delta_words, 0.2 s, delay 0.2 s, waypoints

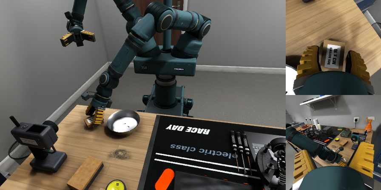R -297 180 723, 37 15 -91, -93 0 -38, 87. L -268 493 558, -48 80 -36, -59 0 80, 61. Camera 525, -4 56 83, 100 6 0

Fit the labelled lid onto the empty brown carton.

R right 0 L up 30 tipaway 0 open 4
